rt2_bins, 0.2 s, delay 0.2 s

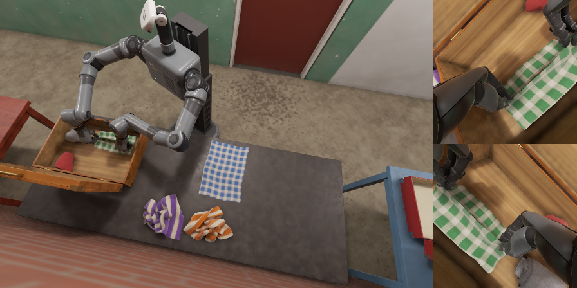R 592 -205 830, -33 -18 -93, 72 59 -37, 0, tips 16 39 123, 24 51 125, 6 52 126, -13 48 121. L 505 -30 828, -34 -18 -92, -88 -28 38, 0, tips 13 -42 123, 24 -49 124, 6 -52 125, -13 -47 121. Base. Camera 562 687 1999, -32 -22 -92, -62 78 3

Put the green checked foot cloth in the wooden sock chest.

0 133 131 122 124 136 128 255 128 128 128 128 128 128 128 128 128 128 128 128 133 131 122 124 136 128 255 128 128 128 128 128 128 128 128 128 128 128 128 128 128 128
